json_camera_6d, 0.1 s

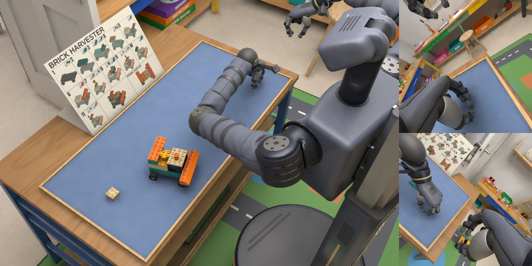R 365 -376 1532, 1 66 75, -90 -32 29, 19, tips 15 30 124, 24 64 125, 6 64 125, -10 40 66, -21 39 60. L 224 -198 1599, 0 65 76, -43 69 -58, 25, tips 15 -27 124, 24 -67 125, 6 -67 125, -10 -40 66, -22 -39 60. Base. Camera 1859, 0 -65 -76
{"right": {"position": [0.365, -0.376, 1.532], "rotation": [-0.427, 0.684, -0.591, -0.904, -0.318, 0.286], "gripper": 0.019, "thumb": [0.015, 0.030, 0.124], "index": [0.024, 0.064, 0.125], "middle": [0.006, 0.064, 0.125], "ring": [-0.010, 0.040, 0.066], "little": [-0.021, 0.039, 0.060]}, "left": {"position": [0.224, -0.198, 1.599], "rotation": [0.904, 0.322, -0.280, -0.427, 0.689, -0.585], "gripper": 0.025, "thumb": [0.015, -0.027, 0.124], "index": [0.024, -0.067, 0.125], "middle": [0.006, -0.067, 0.125], "ring": [-0.010, -0.040, 0.066], "little": [-0.022, -0.039, 0.060]}, "base": [0.000, 0.000, 0.000]}

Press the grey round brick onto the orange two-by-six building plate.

{"right": {"position": [0.365, -0.376, 1.532], "rotation": [-0.427, 0.685, -0.591, -0.904, -0.318, 0.286], "gripper": 0.019, "thumb": [0.015, 0.030, 0.124], "index": [0.024, 0.064, 0.125], "middle": [0.006, 0.063, 0.125], "ring": [-0.010, 0.040, 0.066], "little": [-0.021, 0.039, 0.059]}, "left": {"position": [0.224, -0.198, 1.599], "rotation": [0.904, 0.323, -0.280, -0.427, 0.689, -0.585], "gripper": 0.018, "thumb": [0.015, -0.031, 0.124], "index": [0.024, -0.063, 0.125], "middle": [0.006, -0.062, 0.125], "ring": [-0.010, -0.040, 0.067], "little": [-0.021, -0.039, 0.060]}, "base": [0.000, 0.000, 0.000]}
